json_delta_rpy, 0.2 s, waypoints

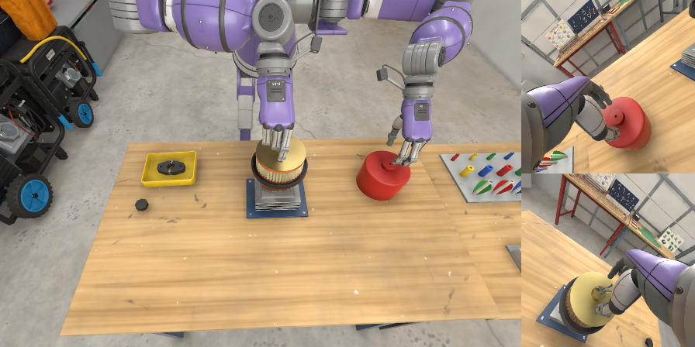R 576 -3 235, 2 0 -100, 100 0 2, 40, tips 15 9 125, 15 84 125, 6 44 74, -10 41 66. L 516 312 133, 0 0 -100, -100 -1 0, 50, tips 15 -14 124, 24 -79 125, 6 -79 125, -10 -40 66. Base. Camera 939 -57 631, -59 2 -81, 3 100 1

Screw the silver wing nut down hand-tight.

{"right": {"position": {"x": 6.5, "y": 5.0, "z": 0.0}, "rotation": {"roll": 0.0, "pitch": 0.4, "yaw": 0.0}, "thumb": {"thumb_x": 0.1, "thumb_y": -0.4, "thumb_z": -0.1}, "index": {"index_x": 0.0, "index_y": 0.1, "index_z": 0.0}, "middle": {"middle_x": 0.0, "middle_y": 0.0, "middle_z": -0.8}, "ring": {"ring_x": 0.0, "ring_y": 0.0, "ring_z": 0.1}}, "left": {"rotation": {"roll": -0.7, "pitch": 0.1, "yaw": -0.2}, "thumb": {"thumb_x": 0.1, "thumb_y": 0.2, "thumb_z": 0.0}, "index": {"index_x": 0.0, "index_y": -0.2, "index_z": 0.0}, "middle": {"middle_x": 0.0, "middle_y": -0.1, "middle_z": 0.0}, "ring": {"ring_x": 0.0, "ring_y": -0.1, "ring_z": -0.8}}, "base": {"forward": 0.2, "left": 0.4, "turn_left": 0.0}}
